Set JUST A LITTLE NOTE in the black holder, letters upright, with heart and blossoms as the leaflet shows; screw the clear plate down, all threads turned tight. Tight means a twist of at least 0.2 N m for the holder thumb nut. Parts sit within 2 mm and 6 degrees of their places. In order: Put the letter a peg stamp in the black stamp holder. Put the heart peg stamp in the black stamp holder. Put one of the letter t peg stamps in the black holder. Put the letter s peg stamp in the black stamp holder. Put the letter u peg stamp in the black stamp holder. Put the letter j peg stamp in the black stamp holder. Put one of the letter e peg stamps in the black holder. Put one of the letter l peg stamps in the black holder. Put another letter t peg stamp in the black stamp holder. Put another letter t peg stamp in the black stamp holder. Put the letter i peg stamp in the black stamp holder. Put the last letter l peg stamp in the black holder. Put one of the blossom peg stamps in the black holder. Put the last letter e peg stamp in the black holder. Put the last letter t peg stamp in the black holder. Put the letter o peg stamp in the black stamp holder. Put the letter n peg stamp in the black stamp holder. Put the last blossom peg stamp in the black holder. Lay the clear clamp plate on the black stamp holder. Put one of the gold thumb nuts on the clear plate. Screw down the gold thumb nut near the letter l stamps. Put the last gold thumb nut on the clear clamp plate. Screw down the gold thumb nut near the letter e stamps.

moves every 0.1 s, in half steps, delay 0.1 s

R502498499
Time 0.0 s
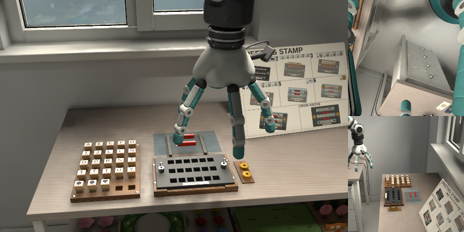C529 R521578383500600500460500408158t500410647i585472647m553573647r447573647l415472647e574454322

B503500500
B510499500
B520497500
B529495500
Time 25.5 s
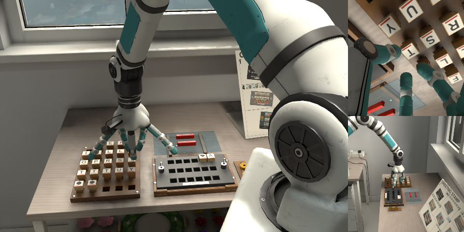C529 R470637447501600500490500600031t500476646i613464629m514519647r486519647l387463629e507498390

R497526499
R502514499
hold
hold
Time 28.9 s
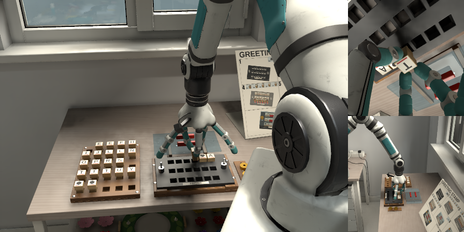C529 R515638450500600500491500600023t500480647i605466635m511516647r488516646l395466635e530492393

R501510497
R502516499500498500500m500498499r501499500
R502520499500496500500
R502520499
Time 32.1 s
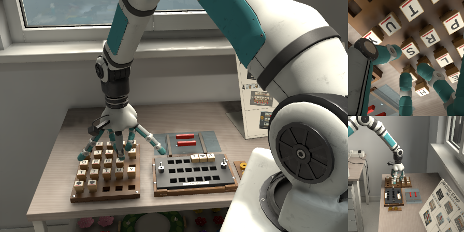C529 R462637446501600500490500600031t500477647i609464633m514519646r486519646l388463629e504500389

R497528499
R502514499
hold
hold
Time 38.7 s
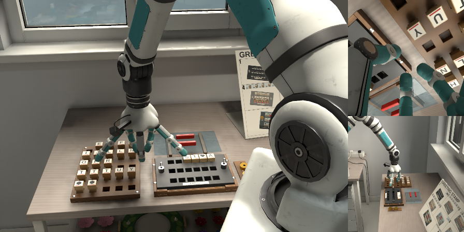C529 R474633439501600500490500600031t500476647i612464629m514519646r486519646l387463629e510492385

R445532482
R471542489
R491538495
R499526498
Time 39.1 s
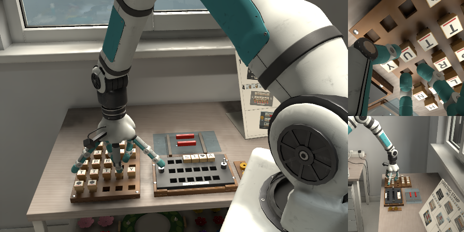C529 R462640434501600500490500600031t500476647i613463629m514519646r486519646l387463629e502498385

R502512499
hold
hold
R502500499t500502500m500499500r501499500
R502502499t500505500m498496500r502497500
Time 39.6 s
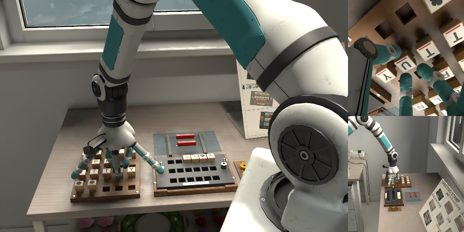C529 R461644434500600500490500600031t500476647i613463629m514519646r486519646l387463629e501500386

Rt500505500
Rt500505500m497496500r503497500
Rt500502500m497496500r503497500
R501496497t500500499m500501500r501498500
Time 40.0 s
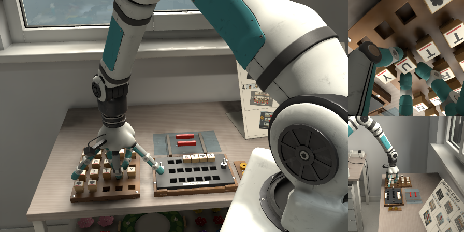C529 R461644434500600500490500600024t500481647i613463629m512516647r488517646l387463629e501500386

R501482497t500503498i498500502m499498499r500499499l501501501
R502464499t500504498i497501503m500499499l503501502
R504438500i496501504m499498499r500499499l504501503
R512424503i495502504l504501504
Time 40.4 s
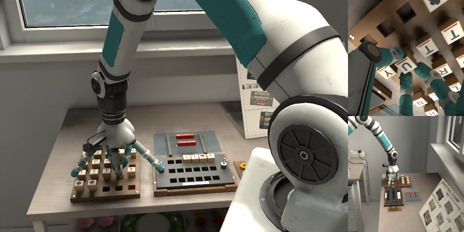C529 R461642434500600500490500600023t500481647i612463630m511516647r488516647l388464630e502498385

R542438513m499497499r501498499
R572462526l503501503
R591482532i499500501l500500499
R595494533
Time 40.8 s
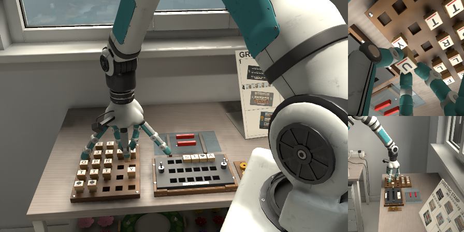C529 R467629436500600500490500600023t500481647i606465634m511516647r488517646l392465634e510489382

R595500533
R595500533
R592504532
R582512528
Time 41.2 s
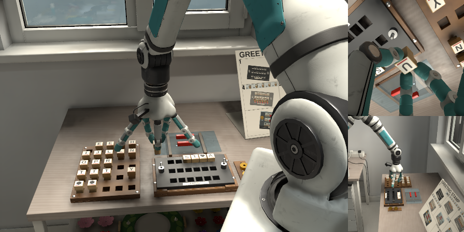C529 R490627445499600500490500600023t500481647i606465635m511516647r488517646l395466636e520487385

R552530517
R526542508
R510540502
R504528498
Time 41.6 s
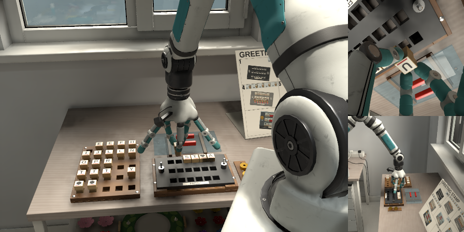C529 R502632449499600499490500600023t500481647i606465635m511516647r488517646l396466637e524490391

R501512497
Rm500497499r500498500
hold
hold
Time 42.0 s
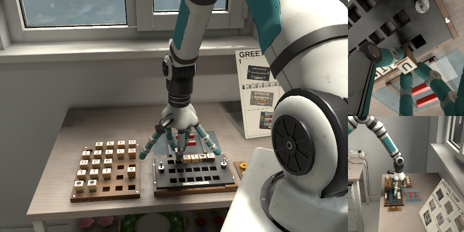C529 R503638449500600500490500600023t500481647i606465635m511516647r488517646l396466637e524493393

R501500497500506500500
R500504496500510500500
R499506498
R501508497
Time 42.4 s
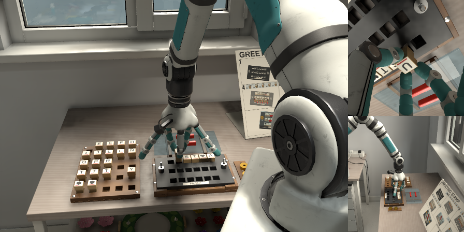C529 R503638449500600500494500600023t500481647i606465635m512515647r488516647l396466637e523493393

R501514497500498500500
R501520497500494500500
R502522499
R502518499
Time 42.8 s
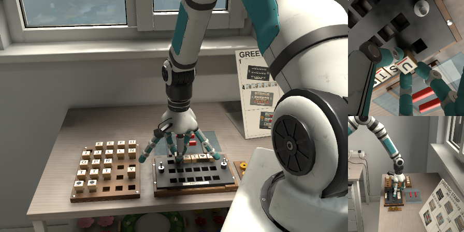C529 R503642449500600500492500600023t500481647i606465635m512516647r488516647l396466637e523495394

R502510499
hold
R501500497
hold
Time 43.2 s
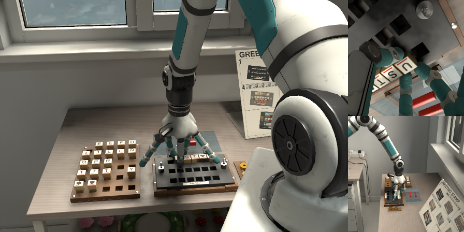C529 R503644449500600500492500600023t500481647i606465635m512515647r488516647l396466637e522497396

hold
Rt500501499m499499499l498499498
Rt500499500m500499500r500499500l499500500
Rm501500500r500501500
Rm501501500r499501500
Rt500499500r499502500l500499500
Rt500498500m502502500r498502500l502500501
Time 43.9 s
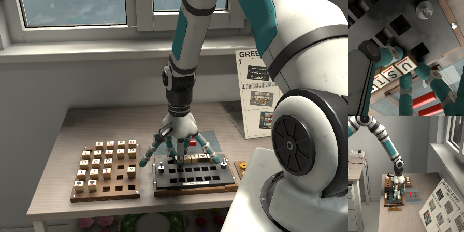C529 R503644449500600500492500600024t500480647i606465635m512516647r488517647l396466637e522497396

Rt500496500m503503500r497503500l501500501
Rt500496500m503504500r497504500
Rt500496500l501501501
Rm502502501r498503501l499500500
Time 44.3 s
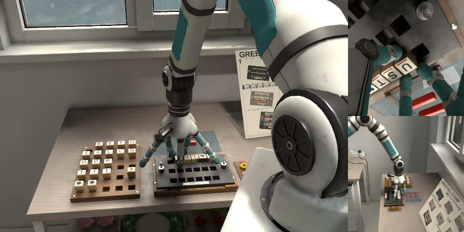C529 R503644449500600500492500600029t500478646i606465635m513518646r486518646l396466637e522497396

R502490499i507498494m501501501r500501501l491498492
R502474499t500502500i506498495m499500500r501500500
R491454500i502500498m499499499r501499499l495498495
R474438501t500502499i498501502r501498499l498499498
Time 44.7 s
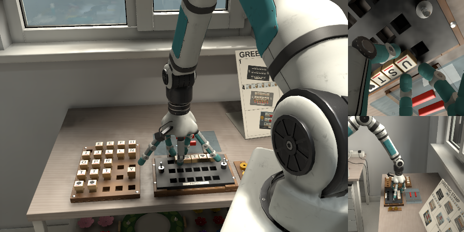C529 R503643449500600500492500600035t500475646i609464633m515520647r484521647l393465635e523496395

R448446502t500500499i502500498r500499500l495498495
R421470506500498500500t500501500i501500499m499499500r501499500l496499496
R405490509i499500501l497499497
R399500510t500501500i496501503l498500499
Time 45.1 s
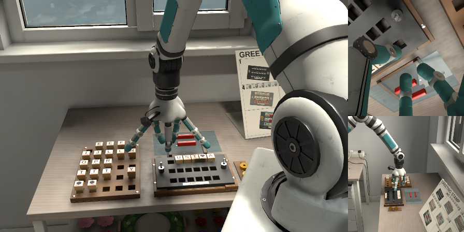C529 R492632450500600500491500600031t500477646i611464631m514519646r485520646l392465634e519492390

R400502509t500499501i502499498m500500501l498499498
R402502509l496499497
R402502509l495498496
R400502509
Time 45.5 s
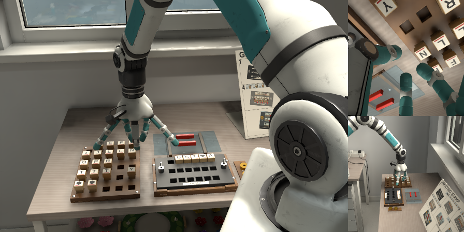C529 R470633452501600500491500600030t500477647i611464631m513519647r486519646l391464632e508499391

R403504510
R409510510
R428524507501498502500
R455538503
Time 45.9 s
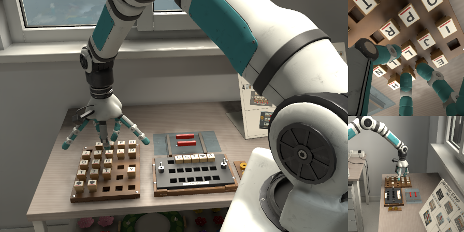C529 R451634455501600500491500600031t500477647i612463629m513519647r486519646l388463629e498509391

R480540500
R496532500
R502520499
hold
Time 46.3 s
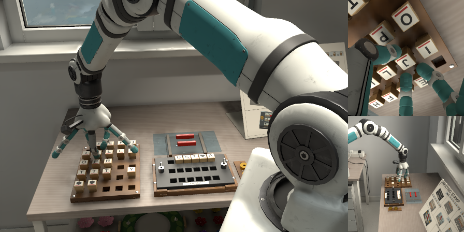C529 R442643455500600500490500600031t500477647i612463629m513519647r486519646l387463629e494518393

hold
hold
Rt500504500m498496500r501498501
Rt500506500m497495500r502497501
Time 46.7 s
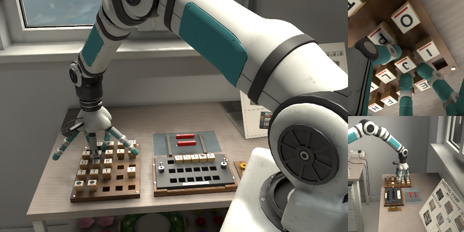C529 R442644455500600500490500600030t500477647i612463629m513519647r486519646l387463629e494519393

Rt500506500m496495500r503496501
Rr503495500
R502500499t500503498i499500501m498497498r501498498l501501501
Ri497501503l504501503
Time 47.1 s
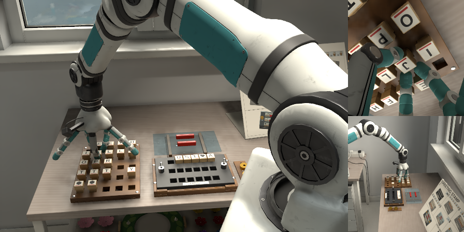C529 R442644455500600500490500600023t500481648i612463629m511516648r488516648l387463629e494518393

Ri495502504l504501504
Ri497501503r501499499l503501503
Ri497501502m500498499l504501503
Ri497501502l502501502
